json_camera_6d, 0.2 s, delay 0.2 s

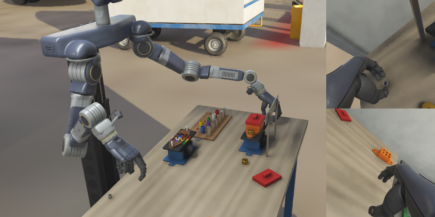R -109 220 1167, 7 91 40, 88 13 -45, 69, tips 15 5 125, 24 88 126, 6 89 126, -10 40 66, -21 39 60. L 546 50 1749, 7 91 40, -88 -13 46, 24, tips 15 -27 125, 24 -67 125, 7 -66 125, -10 -40 66, -21 -39 60. Base. Camera 1668, -7 -91 -40
{"right": {"position": [-0.109, 0.220, 1.167], "rotation": [0.468, -0.384, 0.796, 0.881, 0.134, -0.454], "gripper": 0.069, "thumb": [0.015, 0.005, 0.125], "index": [0.024, 0.088, 0.126], "middle": [0.006, 0.089, 0.126], "ring": [-0.010, 0.040, 0.066], "little": [-0.021, 0.039, 0.060]}, "left": {"position": [0.546, 0.050, 1.749], "rotation": [-0.470, 0.387, -0.793, -0.880, -0.134, 0.456], "gripper": 0.024, "thumb": [0.015, -0.027, 0.125], "index": [0.024, -0.067, 0.125], "middle": [0.007, -0.066, 0.125], "ring": [-0.010, -0.040, 0.066], "little": [-0.021, -0.039, 0.060]}, "base": [0.000, 0.000, 0.000]}

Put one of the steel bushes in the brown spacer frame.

{"right": {"position": [-0.109, 0.220, 1.167], "rotation": [0.469, -0.383, 0.796, 0.881, 0.134, -0.454], "gripper": 0.069, "thumb": [0.015, 0.005, 0.125], "index": [0.024, 0.089, 0.126], "middle": [0.006, 0.089, 0.126], "ring": [-0.010, 0.040, 0.066], "little": [-0.022, 0.039, 0.060]}, "left": {"position": [0.546, 0.064, 1.755], "rotation": [-0.470, 0.385, -0.794, -0.880, -0.133, 0.456], "gripper": 0.024, "thumb": [0.015, -0.028, 0.124], "index": [0.024, -0.067, 0.125], "middle": [0.007, -0.066, 0.125], "ring": [-0.010, -0.040, 0.066], "little": [-0.021, -0.039, 0.060]}, "base": [0.000, 0.000, 0.000]}
